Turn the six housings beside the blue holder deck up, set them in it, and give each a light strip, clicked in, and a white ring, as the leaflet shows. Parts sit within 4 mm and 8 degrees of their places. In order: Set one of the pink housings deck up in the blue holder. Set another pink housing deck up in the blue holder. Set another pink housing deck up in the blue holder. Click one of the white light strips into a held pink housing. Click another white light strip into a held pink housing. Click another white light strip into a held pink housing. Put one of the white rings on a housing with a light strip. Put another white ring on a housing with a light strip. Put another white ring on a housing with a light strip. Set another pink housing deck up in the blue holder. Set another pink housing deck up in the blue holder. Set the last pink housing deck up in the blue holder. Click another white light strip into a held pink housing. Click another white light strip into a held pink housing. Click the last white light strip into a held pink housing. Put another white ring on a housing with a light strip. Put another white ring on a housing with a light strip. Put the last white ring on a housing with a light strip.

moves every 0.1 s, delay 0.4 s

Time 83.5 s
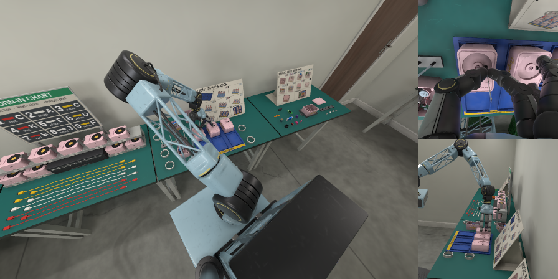C553 R484699431509599504592490537000t500487675i530595676m500507678r470595677e444555347

R500477500t500494500i500505497m500507500r500505497
R498462499t500490500i500516491m500511500r500517491
R497454498500498500500i500520488m500511501r500523486
R493456497500495499500i500519488e503478475
R488463494499492499500t500499500i500515490r500513490e501482476
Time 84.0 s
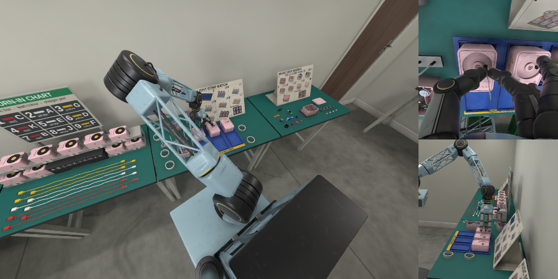C553 R484696431509599504592490537002t500484675i530595676m500509677r470595676e445552345

R479474491499488500500r500509493e501484477
R475482489499484500500i500506495m500501500
R473488488500482500500r500503497
R470491487500481500500r500501499
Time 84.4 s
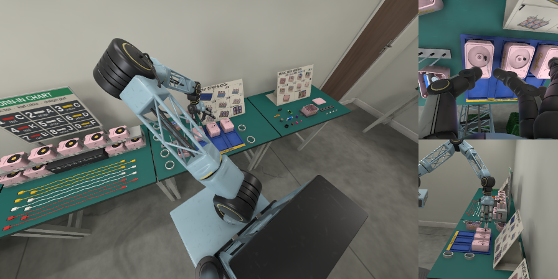C553 R483681431509599505591489540021t500476675i530614665m500520678r470615665e446544338

R469494486500481500500r500501499
R470496487500481500500r500504496
R470499487500480500500r500503497
R470500487499480500500r500503497
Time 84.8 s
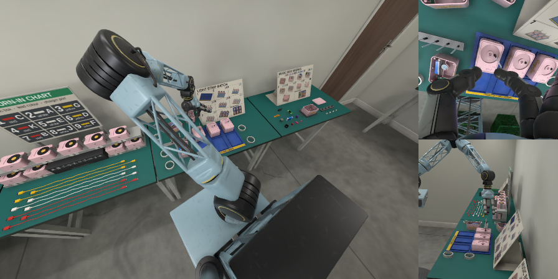C553 R472672426508599507578489561022t500476675i530624658m500521678r470623659e448536327

R470501486499481500500e500496489
R470503487500481500500r500504496
R470505486500481500500
R470506486500481500500
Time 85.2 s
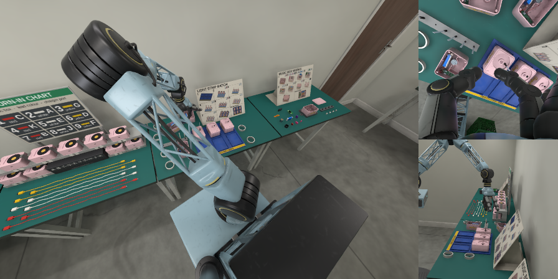C553 R461670421506599509561489579022t500476675i530624657m500522678r470622659e449533322

R470509487500481500500
R470511487500481501500
R471512487500481501500
R471513487500481501500
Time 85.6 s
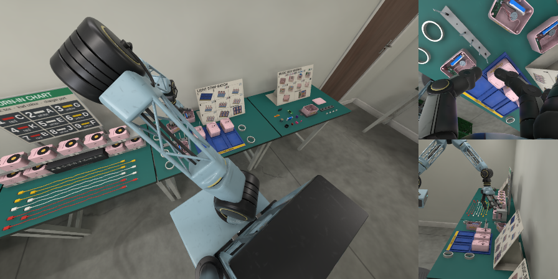C553 R448671416504599510536489593022t500476675i530624657m500522678r470622659e449531318

R470516487500480500500
R470518487500480500500e493507502
R470519487500481501500e492507503
R471519487500482501500
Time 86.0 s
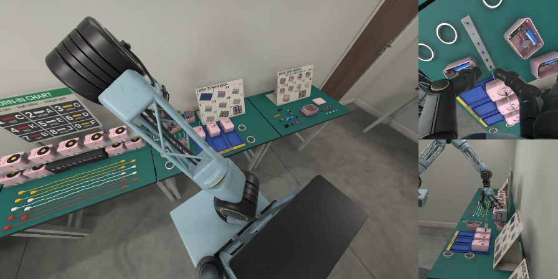C553 R433676409501599511505489599022t500476675i530624657m500522678r470622659e449531317

R476522489500485501500
R483523492500488500500
R491514496
R497504499500498501500
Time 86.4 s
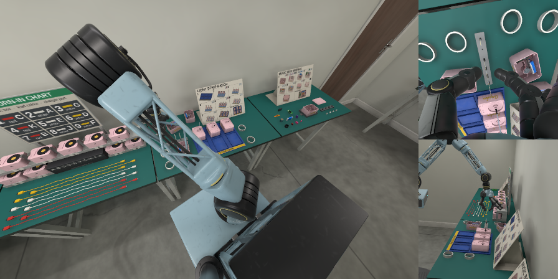C553 R421684404498599510477490597022t500476675i530624657m500522678r470622659e446534319

hold
hold
R499513499
R499526498m500498500r500503497
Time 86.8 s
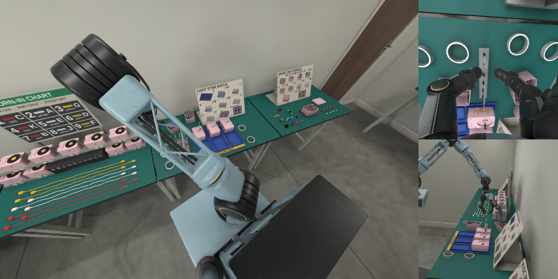C553 R415691401497599510463490593022t500476675i530624657m500522678r470622659e443538320

R499538499501500501500t500504501m500495500
R499540500501500501500m500495500
R500533500t500504500m500494500r500503497
R501521500t500506500m500494500
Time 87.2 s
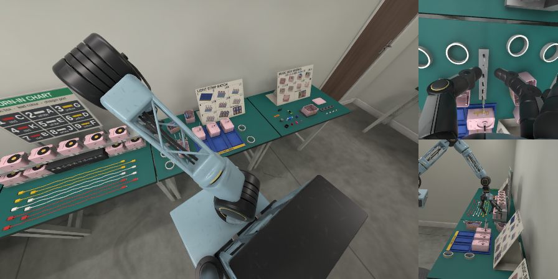C553 R414695401496599510463490592022t500476675i530624657m500522678r470622659e442540323

R500509500t500506500m500494500
Rm500494500
R500500500t500505500m500494500
Rt500506500
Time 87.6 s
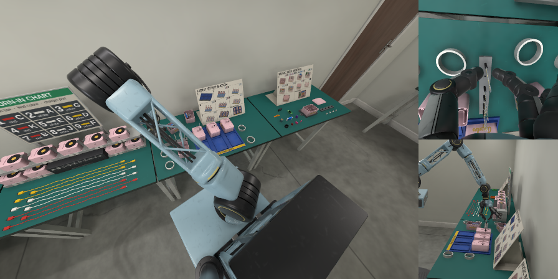C553 R414709401496599510463489592014t500480676i530624657m500517678r470621660e439546329

Rt500506500
Rt500502499m500495498
Rt500504497i500495504m500489495r500501499
Rt500507496i500493506m500484492r500497503
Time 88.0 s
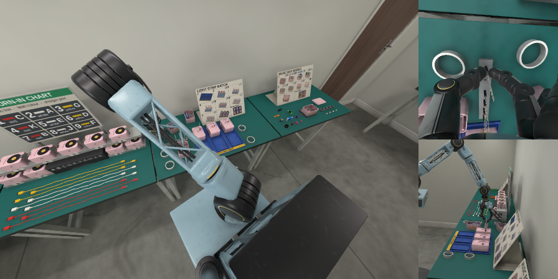C553 R414711401496599510463489592000t500486676i530624657m500509679r470621661e439547331

R500499500t500509495i500492506r500493505
R500494500t500510496i500492506m500485493r500492506
R500486500i500492506r500492506
R500475500i500492505r500492505
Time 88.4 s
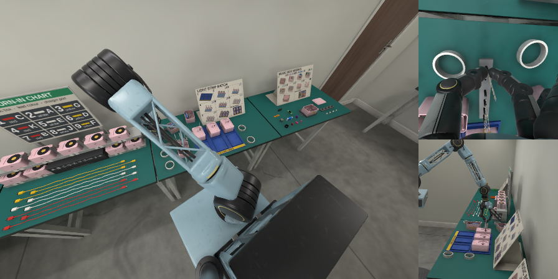C553 R414711401496599510463489592000t500487676i530622659m500508678r470620661e439547331

R501466500t500509496i500492505e507483481
R502462501i500492505r500497502
R503462501500499500500i500492505r500495503
R509465504499497499500i500492505r500494503
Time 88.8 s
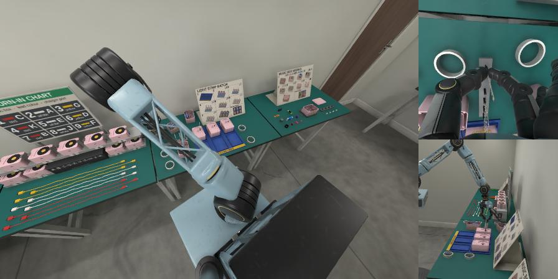C553 R414707401496599510463489592000t500488676i530613666m500507678r470611668e441544328

R516468507499494499500i500492504r500497502
R524473510500491500500r500497501
R531476514500489500500
R539479517500487500500i500497501r500498501
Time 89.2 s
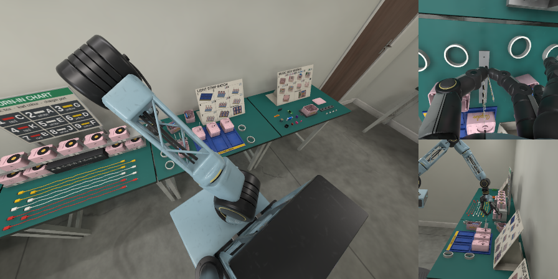C553 R415691401495599511462488592000t500488675i530603672m500507678r470604672e446535321

R545483519500485500500r500497501e532484516
R549486521500483500500
R550487522500482499500
R551489522500482499500r500497501
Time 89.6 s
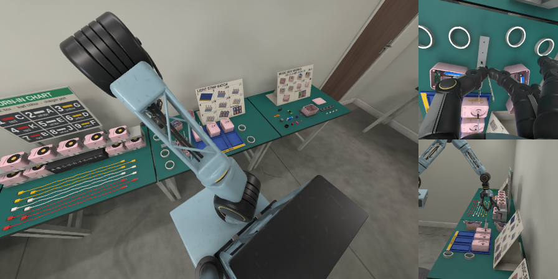C553 R425680406494599510450488586000t500488675i530596676m500507678r470600674e458527324

R551490522500483500500
R551493522499483500500
R551494522499483499500
R551496522500483499500e528499519
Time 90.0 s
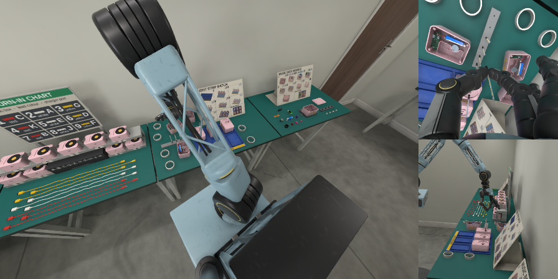C553 R446674414492599508430489571000t500488675i530594676m500507678r470597675e473521332

R550497522500483500500e527501518
R551499522500482500500e527503520
R551501522500482500500e528504521
R551502522500483500500e528505522
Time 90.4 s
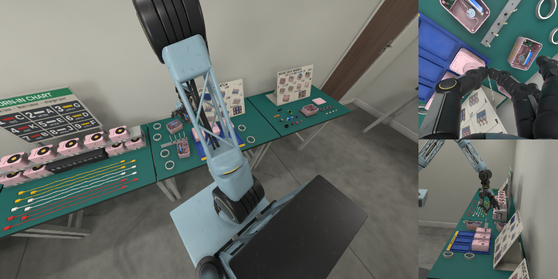C553 R467672423491599505414489551000t500488675i530594676m500507678r470595676e487520340

R551503522500483500500e527507522
R551505522501482500500e527509522
R550506522501482500500
R551508522501483499500
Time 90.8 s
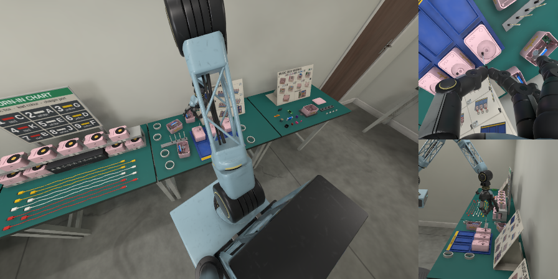C553 R488671432489599502404489527000t500488675i530594676m500507678r470595676e499521349

R551509522500483499500
R551511521500483500500
R550513521501482500500
R546516519501484500500e526519523
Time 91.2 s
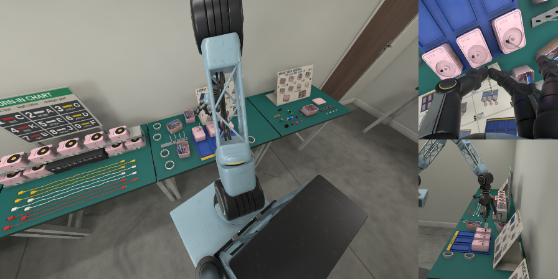C553 R507673440489599500401489504000t500488675i530594676m500507678r470595676e507524356

R539519517501486500500e521520522
R528524513501490500500
R519528508501494499500
R508527503
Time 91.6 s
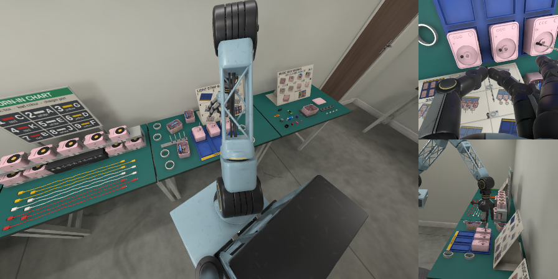C553 R528677449489599497403489479000t500488675i530594676m500507678r470595676e520531366

R501522501
R500513499500500500500
hold
hold
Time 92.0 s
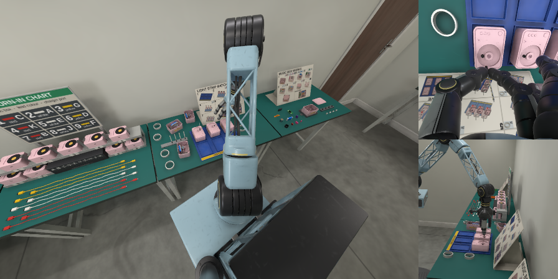C553 R542689454490599496408489463000t500488675i530594676m500507678r470595676e528541376

hold
hold
hold
R500501500
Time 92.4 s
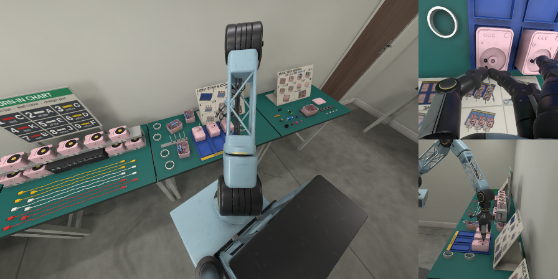C553 R542694454490599496408489463000t500488675i530594676m500507678r470595676e529543378

R500503499
R500505498
R500505498
R500505498
R500505498
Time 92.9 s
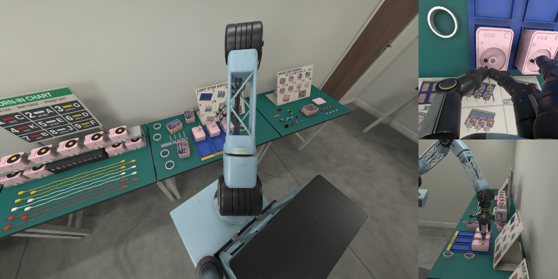C553 R542694454490599496408489463000t500488675i530594676m500507678r470595676e529543378

R500506499
R500506500
R500506500
R500506500
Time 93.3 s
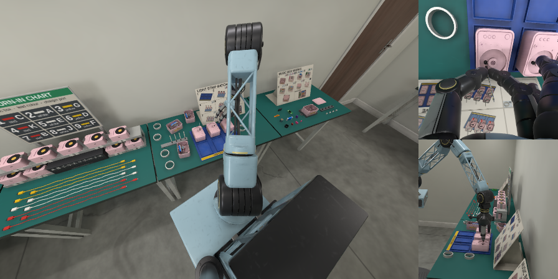C553 R542696454490599496408489463000t500488675i530594676m500507678r470595676e529543379

R500506500
R500506500
R500504500
hold
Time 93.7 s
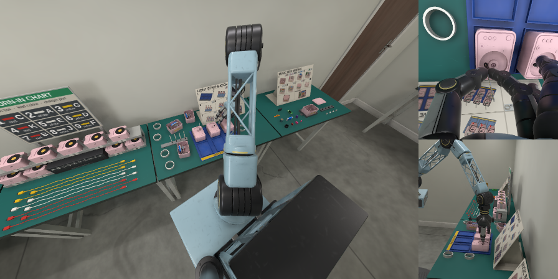C553 R542699453490599496408489463000t500488675i530594676m500507678r470595676e530545380

hold
Rt500504498m500492497
R499501499t500499500m500499500
Rm500501500
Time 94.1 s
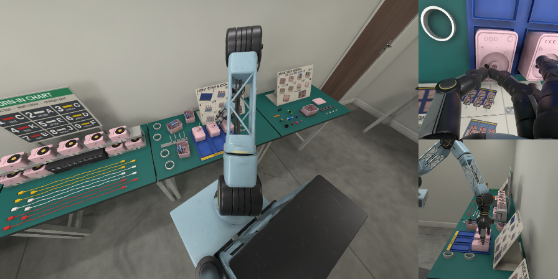C553 R542700454490599496408489463000t500488675i530594676m500507678r470595676e530546381

Rt500499500
Rm500501500
R500500500t500499500
R499492500t500495500i500502499m500505500r500502499
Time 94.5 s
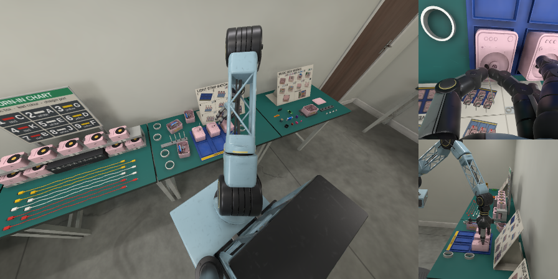C553 R542700453490599496408489463000t500488675i530594676m500508678r470595676e530546381

R499481500t500489500i500515492m500512499r500515492
R500464500t500488500i500520489m500513499r500517491
R500453499t500493500i500517490m500509500r500516490e493476479
R496450498500501500500i500514490m500503501r500515489
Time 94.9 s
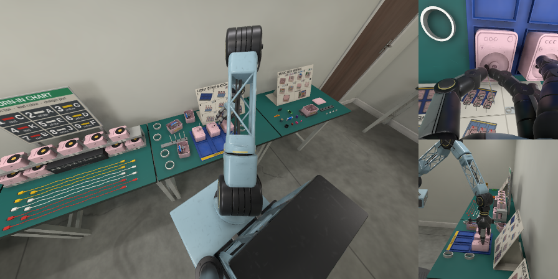C553 R542700453490599496408489463000t500486675i530594676m500509678r470595676e530546380

R491455496499503500500i500512491r500513490
R485463494499506500500r500509493
R480472491499509500500i500505496r500505496
R471482487499511500500i500502498
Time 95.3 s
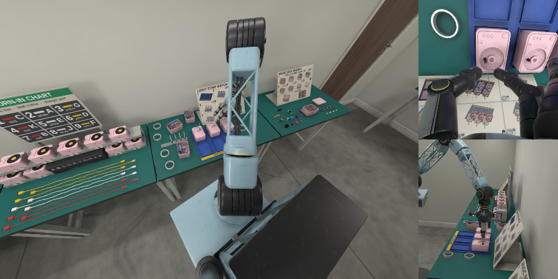C553 R542684453490599496408489463023t500476675i530613666m500522678r470612667e527536372

R465491485500514500500
R459500483500516500500r500501499
R454506481499518500500e472492487
R452509480499519500500e470494487
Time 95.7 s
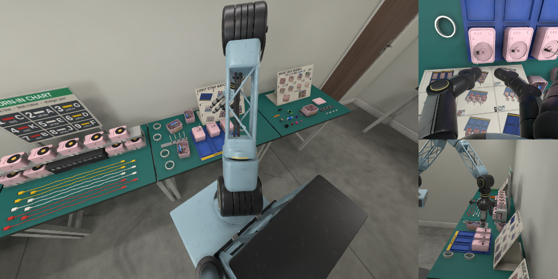C553 R535670450490599497404489473022t500476675i530624658m500521678r470623658e522528363

R451510479500519500500e470495487
R452510478500519500500e471495486
R451509479500519501500e471496486
R451510479500519501500e471498486
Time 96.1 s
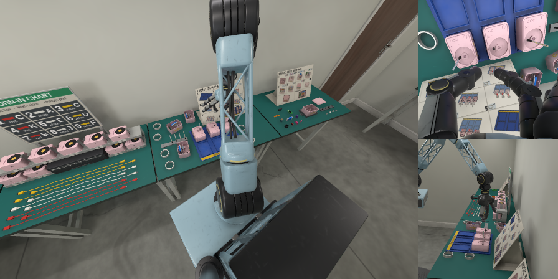C553 R517670443489599499401489497022t500476675i530625657m500521678r470624657e511524357

R451510479500519500500e470499486
R451510479500519500500e469500486
R451510479500519500500
R451511478499519500500
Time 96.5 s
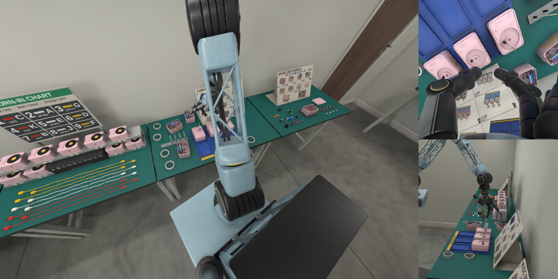C553 R499674436489599502403489522022t500476675i530625657m500521678r470624657e502523353

R451510479499519500500
R451510479500519500500
R451510479500519500500
R451510479500520500500e461509479
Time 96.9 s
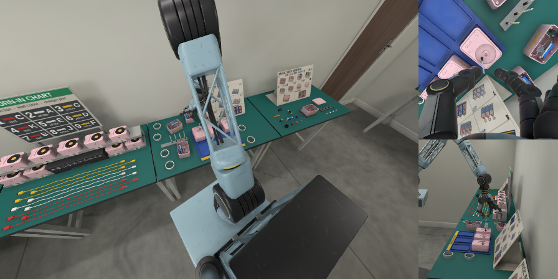C553 R476679426491599506415489551022t500476675i530625657m500521678r470624657e485523345

R451510479500520500500e460511477
R451510479500519500500e461511475
R453511479500518500500e462513476
R460514483500515501500e467515481
